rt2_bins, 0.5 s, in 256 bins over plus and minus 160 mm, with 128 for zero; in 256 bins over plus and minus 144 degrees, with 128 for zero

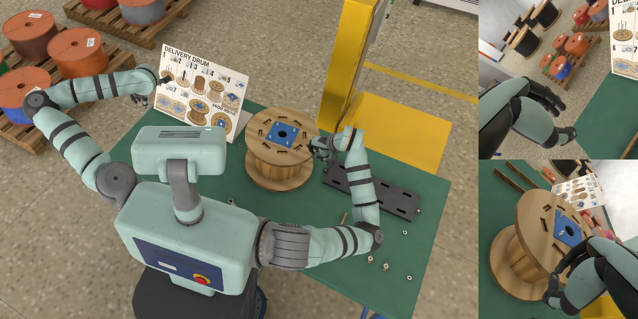R 470 -236 218, -1 0 -100, 51 86 0, 5, tips 14 26 91, 15 50 92, 5 37 58. L 398 376 348, 0 0 -100, -41 -91 0, 27, tips 13 -20 104, 18 -59 105, 3 -59 105. Base. Camera -332 -259 1289, 54 21 -82, 34 -94 -1

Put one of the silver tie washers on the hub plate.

0 151 148 128 128 128 126 252 128 128 128 128 128 128 128 128 128 128 128 128 128 128 128 171 128 128 128 128 128 128 128 128 128 128 128 128
